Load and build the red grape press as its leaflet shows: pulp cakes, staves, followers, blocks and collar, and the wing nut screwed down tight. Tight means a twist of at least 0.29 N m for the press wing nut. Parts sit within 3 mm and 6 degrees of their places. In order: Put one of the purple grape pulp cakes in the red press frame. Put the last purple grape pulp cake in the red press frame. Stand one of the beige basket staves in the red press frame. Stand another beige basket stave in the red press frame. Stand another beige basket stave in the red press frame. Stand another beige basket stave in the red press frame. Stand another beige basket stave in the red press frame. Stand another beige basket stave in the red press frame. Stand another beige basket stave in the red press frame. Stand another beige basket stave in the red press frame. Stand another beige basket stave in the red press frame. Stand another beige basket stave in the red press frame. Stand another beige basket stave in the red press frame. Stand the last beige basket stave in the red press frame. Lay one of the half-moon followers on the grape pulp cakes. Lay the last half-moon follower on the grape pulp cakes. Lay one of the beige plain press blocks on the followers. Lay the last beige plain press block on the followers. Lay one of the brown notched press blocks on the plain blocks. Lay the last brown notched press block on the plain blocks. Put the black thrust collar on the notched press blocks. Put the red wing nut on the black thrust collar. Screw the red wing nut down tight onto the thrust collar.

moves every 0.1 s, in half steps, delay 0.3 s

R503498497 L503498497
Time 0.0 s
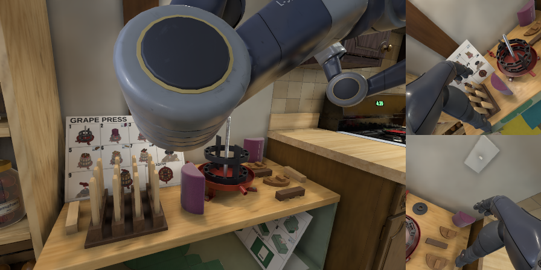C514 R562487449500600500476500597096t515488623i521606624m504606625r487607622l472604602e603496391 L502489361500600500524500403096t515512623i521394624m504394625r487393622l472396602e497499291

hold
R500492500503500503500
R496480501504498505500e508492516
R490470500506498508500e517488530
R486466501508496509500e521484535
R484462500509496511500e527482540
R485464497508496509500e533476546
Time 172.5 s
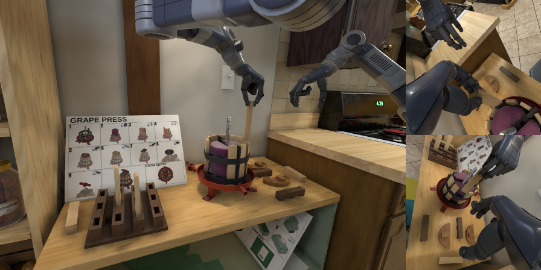C514 R598509430500600500401500513069t515504624i524589626m506588625r490540566l479539559e672508399 L545512429499600497401499488007t516466624i524444626m507445625r490457556l478458551e474462368

L500514497
L500510497
L499510496
L499510496
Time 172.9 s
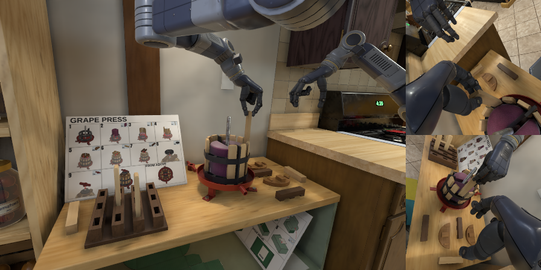C514 R597509430500600500401500513069t515504624i524589626m506588625r490540566l479539559e672508399 L545519429499600497401499488007t516466624i524444626m507445625r490457556l478458551e474465368

hold
hold
hold
L500514497
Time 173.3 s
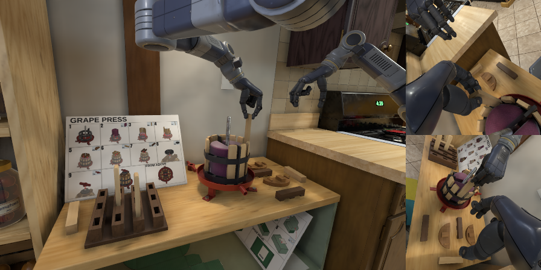C514 R598509430500600500401500513069t515504624i524589626m506588625r490540566l479539559e672508399 L545522429499600497401499488007t516466624i524444626m507445625r490457556l478458551e474466368

L499530498500498500500
L499544498e503522500
L500550497e504524502
L500552497e505524503
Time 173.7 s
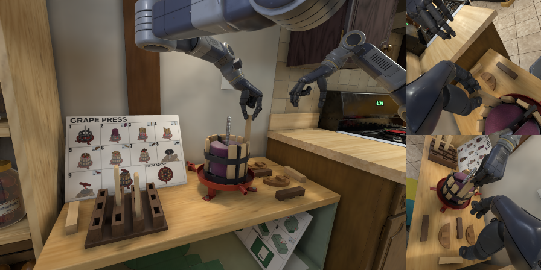C514 R598509430500600500401500513069t515504624i524589626m506588625r490540566l479539559e672508399 L545524429499600497401499488007t516466624i524444626m507445625r490457556l478458551e474468368

L500548497
L499536498
L500530497
L500530497m499508496
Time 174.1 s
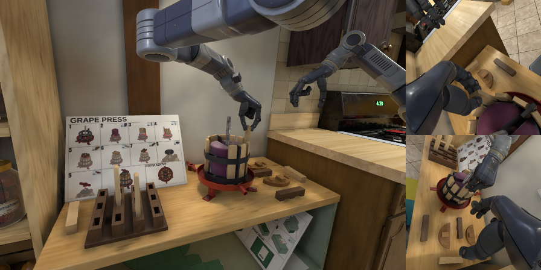C514 R597509430500600500401500513069t515504624i524589626m506588625r490540566l479539559e672508399 L545535429499600497401499487007t516466624i524444626m507445625r490457556l478458551e475473369

L500530497
L499524498
L500518497
L499510496
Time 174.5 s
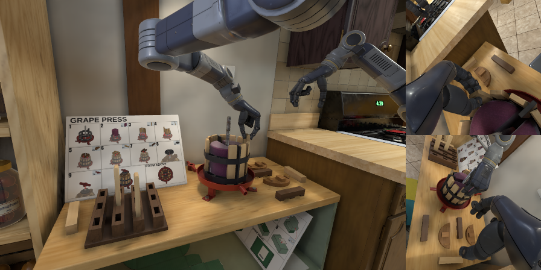C514 R598509430500600500401500513069t515504624i524589626m506588625r490540566l479539559e672508399 L545543429499600497401499487007t516466624i524444626m507444625r490457556l478458551e476478369

hold
hold
L499500498t502486495i498507497m499506497
L499498498t501495499i499503499m500502499
